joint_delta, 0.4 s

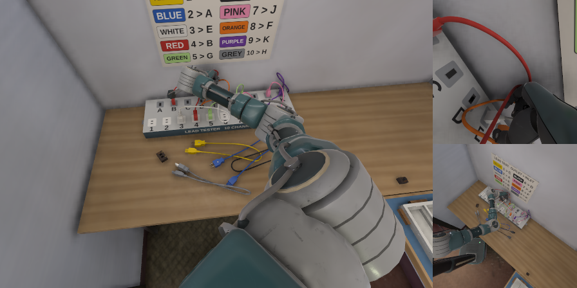R joints 32 43 -30 73 1 -82 41, 566 -499 88, -29 -44 -85, 79 -61 5, 26, tips 15 19 125, 15 76 126, 6 43 75, -10 40 66, -21 39 59. Torso joints 784. Base. Head -45 57. Camera 102 -54 691, 38 -38 -84, -71 -71 0

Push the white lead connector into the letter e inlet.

R505504511533512473493507t500496500i500508500m499500501r500500500l500500501 B500500500
